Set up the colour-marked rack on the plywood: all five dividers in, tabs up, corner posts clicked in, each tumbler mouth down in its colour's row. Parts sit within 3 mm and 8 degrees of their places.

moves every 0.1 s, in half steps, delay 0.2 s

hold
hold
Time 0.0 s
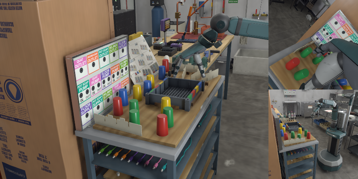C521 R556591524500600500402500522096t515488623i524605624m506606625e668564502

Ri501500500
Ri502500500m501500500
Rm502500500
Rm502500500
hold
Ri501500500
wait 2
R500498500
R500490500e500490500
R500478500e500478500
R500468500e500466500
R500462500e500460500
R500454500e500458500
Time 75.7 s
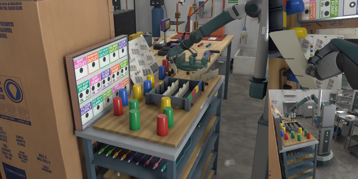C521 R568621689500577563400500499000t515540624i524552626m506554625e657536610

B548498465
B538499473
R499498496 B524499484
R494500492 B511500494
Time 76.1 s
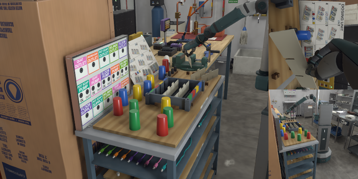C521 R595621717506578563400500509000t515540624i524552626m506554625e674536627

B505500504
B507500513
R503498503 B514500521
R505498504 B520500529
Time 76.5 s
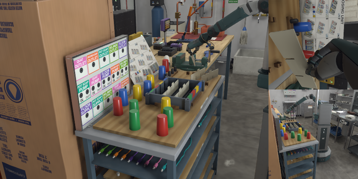C521 R598621720506577563400500509000t515540624i524552626m506554625e680536632

B526501538
R499500497 B531501546
R498500499 B536501552
B540502558
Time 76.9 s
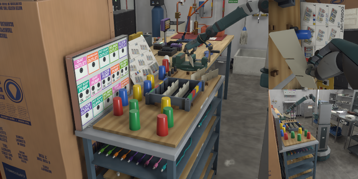C521 R591621714499578563400500498000t515540624i524552626m506554625e681536636

R500500500 B545502565
B549503570
R500500500 B551503574
B554504578
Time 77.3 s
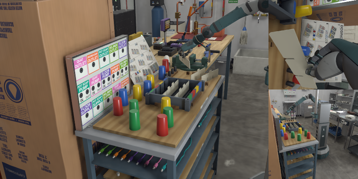C521 R579621704487578562402500479000t515540624i524552626m506554625e683536644

B556504580
R501500498500500500500t502512496i498491497 B557505582
B557505583
B557505582
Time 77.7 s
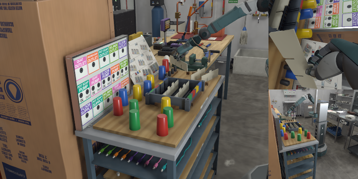C521 R568621686473578557410500456000t515540624i524552626m506554625e682536653

B557505580
B556505579
B554504575
B552504571
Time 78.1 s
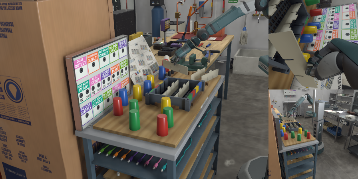C521 R561621666459578548424500435000t515539624i524551626m506554625e680536662

R500498500 B549504569
B545503564
B541503557
R499500502 B536503550
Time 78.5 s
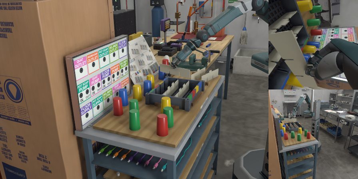C521 R559621648450578538439500421000t515539624i524551626m506554625e676536669

B531502544
B526502535
B521502528
R500500500 B515501520
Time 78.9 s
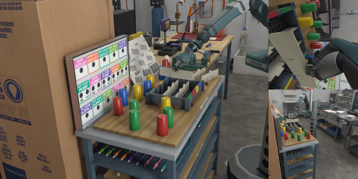C521 R559621636445578531451500413000t515539624i524551626m506554625e673536674

B509501511
R502500501
R502498501
hold
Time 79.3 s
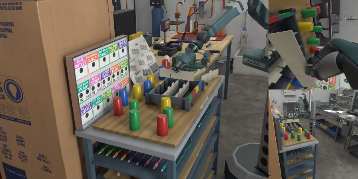C521 R559621634444578529454500411000t515539624i524551626m506554625e671536675

hold
hold
hold
hold
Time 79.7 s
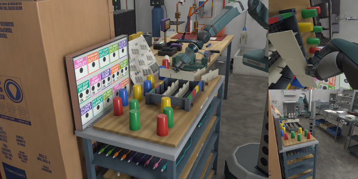C521 R559621634444578529454500411000t515539624i524551626m506554625e671536675

hold
hold
R489498477494502500500
R474500451485506499500t502513495i497492496m500495498
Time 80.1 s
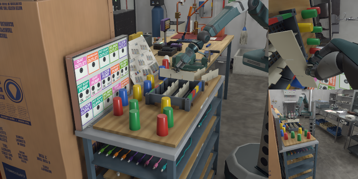C521 R560621633444578529454500411000t515539624i524551626m506554625e671536675

R465514433479508499500
R465528429478508501500
R476540447485506501500
R490544473491502501500
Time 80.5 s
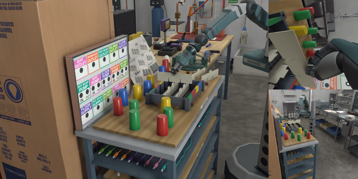C521 R554623623446581523450491414000t515540624i523552625m506554625e668542672

R499530491
hold
R501500498500500500500
hold
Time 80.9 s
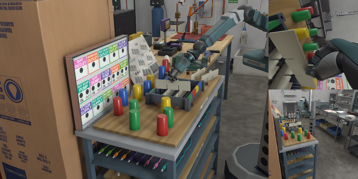C521 R551630617445582519449486415000t515540624i523552625m506554625e663550668

hold
R501504503499500504500
R501508504498500506500
R501518503
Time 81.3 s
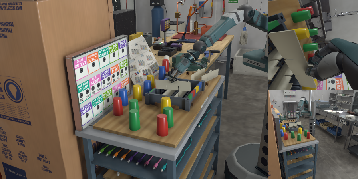C521 R551630617445582519449486415000t515540624i523552625m506554625e663550668

R499524502
R497518501
R495506503
R497500503
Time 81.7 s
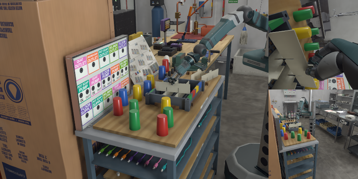C521 R551635618444581519449484415000t515540624i523552625m506554625e662552668

hold
R502502501
R504504499
R503510499
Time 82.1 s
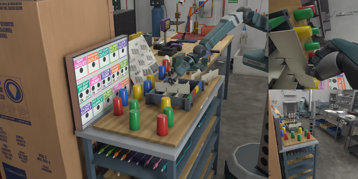C521 R551635618444580519449484416000t515540624i523552625m506554625e662552668

R503512499
R501510498
hold
hold
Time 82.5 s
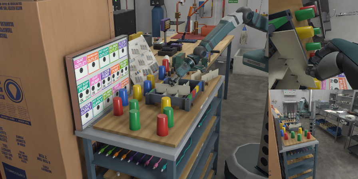C521 R551637618444581519449484415000t515540624i523552625m506554625e662553667

hold
R503518499
R503536499502498501500
R501542498
R501538498
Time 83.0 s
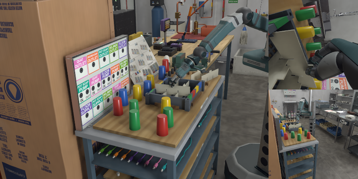C521 R551640618444581519449484415000t514540624i523552625m506554625e661556667

R501526498
R501516498
R500508500
R502502501i499493497
